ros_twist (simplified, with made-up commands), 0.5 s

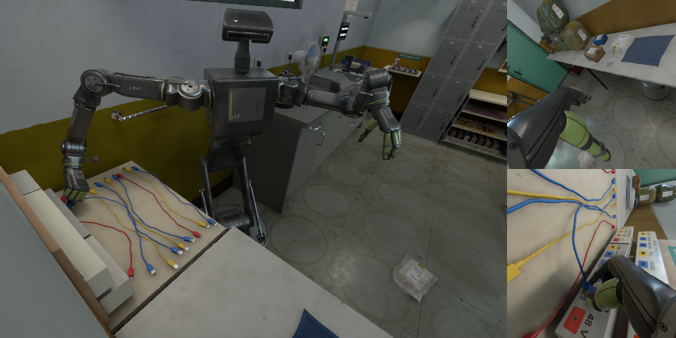R 99 -719 58, 33 -57 -75, 79 61 -12, 1, tips 19 37 124, 16 60 125, 7 45 62, -10 43 56, -22 42 51. L 498 315 391, 0 0 -100, -100 0 0, 96, tips 15 12 123, 21 -106 124, 4 -106 125, -13 -107 122, -28 -104 102. Base. Camera 948 -364 763, -72 36 -59, 39 92 9

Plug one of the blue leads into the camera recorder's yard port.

right_twist: {linear: {x: 0.008, y: -0.015, z: 0.002}, angular: {x: -0.06, y: 0.10, z: 0.12}}
right_gripper: {position: 0.000}
right_thumb: {thumb_x: 0.000, thumb_y: 0.000, thumb_z: 0.000}
right_index: {index_x: 0.000, index_y: 0.000, index_z: 0.000}
right_middle: {middle_x: 0.000, middle_y: 0.000, middle_z: 0.000}
right_ring: {ring_x: 0.000, ring_y: 0.000, ring_z: 0.000}
right_little: {little_x: 0.000, little_y: 0.000, little_z: 0.000}
left_twist: {linear: {x: 0.000, y: 0.002, z: 0.000}, angular: {x: 0.00, y: 0.00, z: 0.00}}
left_gripper: {position: 0.096}
left_thumb: {thumb_x: 0.000, thumb_y: 0.000, thumb_z: 0.000}
left_index: {index_x: 0.000, index_y: 0.000, index_z: 0.000}
left_middle: {middle_x: 0.000, middle_y: 0.000, middle_z: 0.000}
left_ring: {ring_x: 0.000, ring_y: 0.000, ring_z: 0.000}
left_little: {little_x: 0.000, little_y: 0.000, little_z: 0.000}
cmd_vel: {linear: {x: 0.000, y: 0.001}, angular: {z: -0.001}}
